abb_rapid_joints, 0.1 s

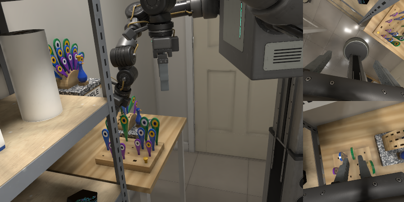R joints 87 18 -122 95 -60 -32 8, 581 -201 181, 41 -15 -90, -35 -94 0, 24. L joints 120 21 -100 138 -70 19 -153, 362 139 440, 0 0 -100, 0 -100 0, 110. Torso joints 905. Base. Camera 382 836 663, 2 -93 -38, -100 1 -8
T_ROB_R: MoveAbsJ [86.8,17.9,-122.1,94.5,-60.4,-31.5,7.6], vmax, fine, tool0;
T_ROB_R: g_MoveTo 24.3;
T_ROB_L: MoveAbsJ [119.8,21.5,-100.0,137.5,-70.1,19.4,-152.9], vmax, fine, tool0;
T_ROB_L: g_MoveTo 110.0;
Set_torso [904.6];
Set_base [0.0,0.0,0.0];

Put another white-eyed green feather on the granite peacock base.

T_ROB_R: MoveAbsJ [86.4,18.0,-122.2,93.7,-59.6,-31.6,6.7], vmax, fine, tool0;
T_ROB_L: MoveAbsJ [119.8,21.4,-99.9,137.5,-70.1,19.5,-152.9], vmax, fine, tool0;
